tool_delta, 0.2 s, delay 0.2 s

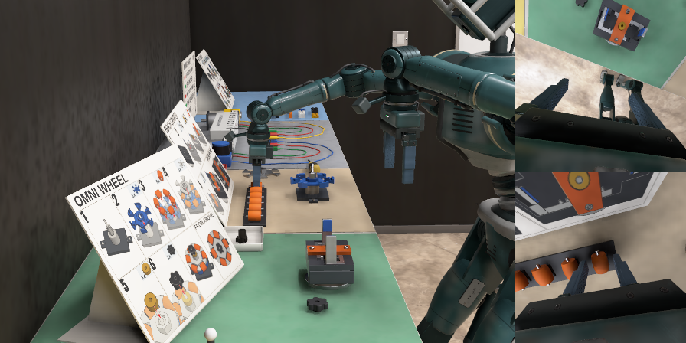R -12 574 2099, -5 100 1, 3 -1 100, 46. L 270 366 1423, 0 100 0, -12 0 99, 110. Base. Camera 1454, 0 25 97, 100 2 0

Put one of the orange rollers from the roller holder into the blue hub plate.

R500500503500500500472
